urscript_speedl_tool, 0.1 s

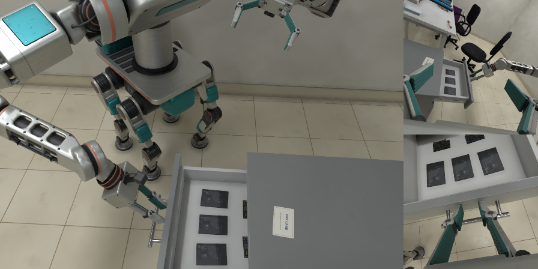R -119 843 486, 56 83 -4, -8 1 -100, 34. L 158 485 806, -38 29 -88, -91 -28 30, 144. Camera 919, 0 73 68, 100 0 0

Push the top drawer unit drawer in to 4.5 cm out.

speedl(in_tool([0.150, 0.000, 0.096, 0.00, 0.00, 0.00]), a=5) # right
rq_move(195) # right
speedl(in_tool([0.000, 0.000, 0.000, 0.00, 0.00, 0.00]), a=5) # left
rq_move(0) # left
